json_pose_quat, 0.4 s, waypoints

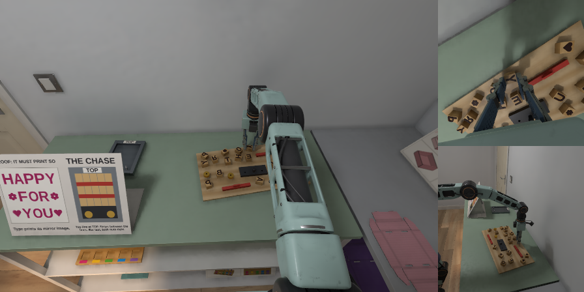R 723 -35 846, 2 0 -100, -17 -99 0, 29. Base. Camera 1 133 1568, 71 -2 -71, -3 -100 0
{"arm": {"position": [0.723, -0.035, 0.846], "rotation": [0.000, 0.996, -0.085, 0.009], "gripper": 0.029}, "base": [0.000, 0.000, 0.000]}

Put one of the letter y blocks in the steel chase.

{"arm": {"position": [0.723, -0.035, 0.857], "gripper": 0.023}}
